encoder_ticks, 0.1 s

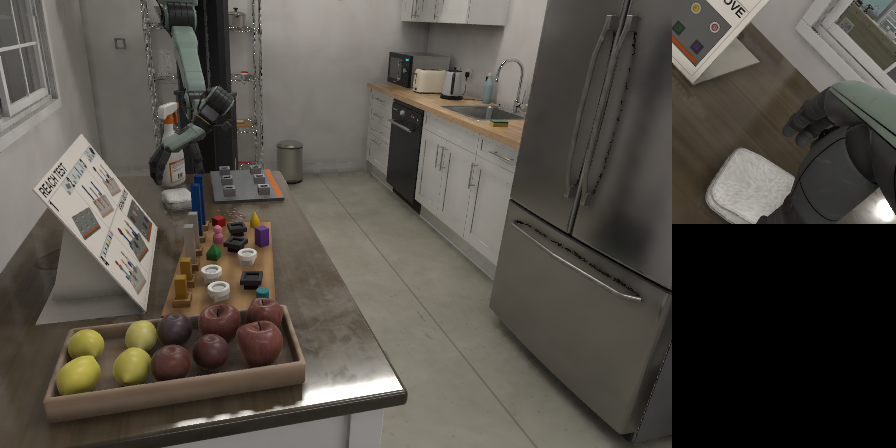R joints -35 40 69 -42 -99 73, 698 269 1001, 6 -6 -100, 66 -75 8, 104, tips 19 -6 149, 27 117 150, 5 118 150, -16 118 146. Torso joints 723. Base. Camera 2005 957 1462, -91 -14 -39, -17 98 4
1645,2499,2828,1569,917,2884,104,19,-6,149,27,117,150,5,118,150,-16,118,146,723,0,0,2048

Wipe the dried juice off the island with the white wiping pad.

1646,2492,2803,1560,937,2909,104,19,-6,149,27,117,150,5,118,150,-16,118,146,723,0,0,2048
